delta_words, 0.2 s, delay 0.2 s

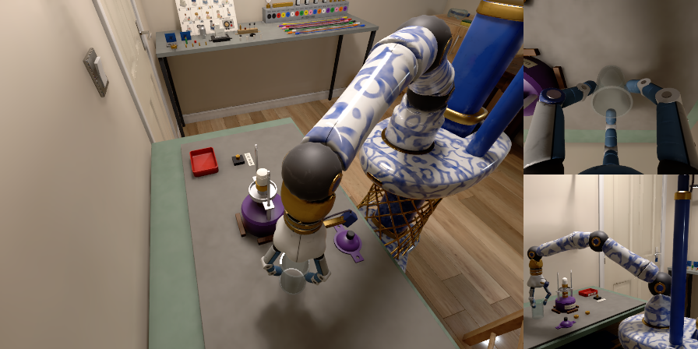R 55 472 229, -1 100 0, -22 0 -98, 51, tips 0 -32 146, 29 17 146, -30 18 146. Base. Camera 567, -2 70 71, 100 2 0

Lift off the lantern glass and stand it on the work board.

R down 6 close 15t500515495i480490492m519489493 B500500500
